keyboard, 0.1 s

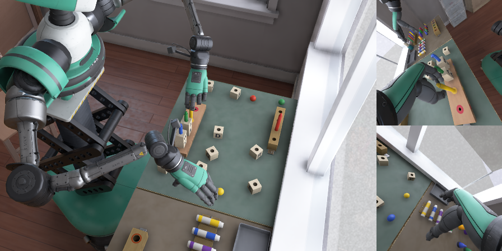R 27 982 556, 0 100 -1, 95 0 -31, 96, tips 15 -12 123, 21 106 124, 4 106 125, -13 107 122, -28 104 102. L 22 1033 947, 0 100 1, 15 -1 99, 22, tips 15 -28 125, 24 -65 126, 6 -65 126, -10 -41 66, -21 -39 59. Base. Camera 1157, 1 78 63, 100 -1 0

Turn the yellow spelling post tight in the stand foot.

L> q7
